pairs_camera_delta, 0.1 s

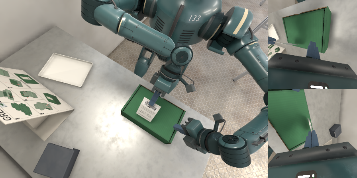R 74 52 498, -34 77 54, -40 40 -83, 0. L 179 159 516, -38 0 93, 52 83 22, 0. Base. Camera 670, 6 -43 -90

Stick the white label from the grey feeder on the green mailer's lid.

R: position x=+12 y=-4 z=+3 rotation rx=+0.6 ry=+0.7 rz=+0.2 grip=-1 | L: position x=+0 y=+0 z=+0 grip=+1
